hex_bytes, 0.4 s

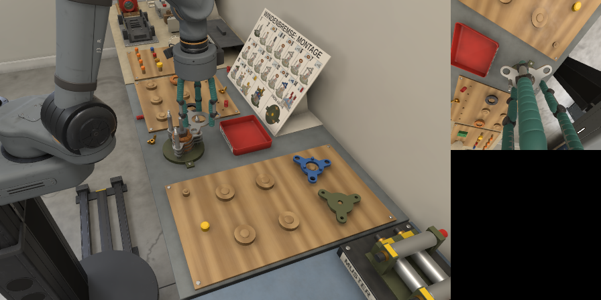R -65 528 697, 0 100 0, 5 0 -100, 63. Base. Camera 1549, 1 68 73, 100 -1 0

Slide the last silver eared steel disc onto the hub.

5AC596885800800800937800800800
